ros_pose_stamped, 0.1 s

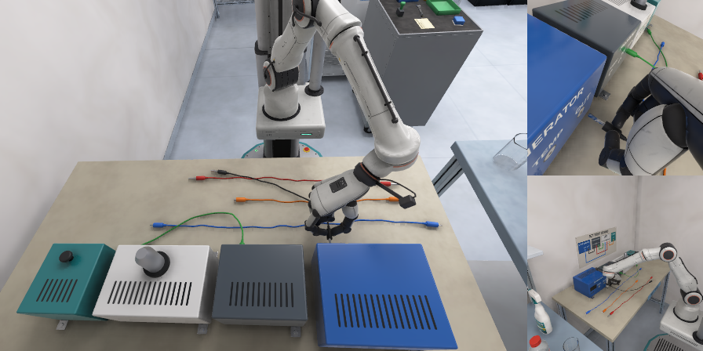R 676 127 894, 25 3 -97, 10 -100 0, 0, tips 28 52 154, 26 80 157, 9 64 89, -14 61 80, -31 59 72. Base. Camera 955 -2 1564, -58 -7 -81, -3 100 -6
pose: {position: {x: 0.6761, y: 0.1275, z: 0.8938}, orientation: {x: -0.990, y: -0.049, z: -0.129, w: 0.007}}
gripper: {position: 0.0000}
thumb: {thumb_x: 0.0279, thumb_y: 0.0525, thumb_z: 0.1541}
index: {index_x: 0.0257, index_y: 0.0803, index_z: 0.1569}
middle: {middle_x: 0.0094, middle_y: 0.0641, middle_z: 0.0887}
ring: {ring_x: -0.0141, ring_y: 0.0607, ring_z: 0.0799}
little: {little_x: -0.0311, little_y: 0.0592, little_z: 0.0725}
base: {forward: 0.0000, left: 0.0000, turn_left: 0.000}

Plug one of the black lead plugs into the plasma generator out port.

pose: {position: {x: 0.6783, y: 0.1260, z: 0.8944}, orientation: {x: -0.992, y: -0.068, z: -0.103, w: 0.012}}
gripper: {position: 0.0006}
thumb: {thumb_x: 0.0293, thumb_y: 0.0700, thumb_z: 0.1451}
index: {index_x: 0.0282, index_y: 0.0650, index_z: 0.1485}
middle: {middle_x: 0.0093, middle_y: 0.0642, middle_z: 0.0891}
ring: {ring_x: -0.0143, ring_y: 0.0610, ring_z: 0.0797}
little: {little_x: -0.0309, little_y: 0.0589, little_z: 0.0724}
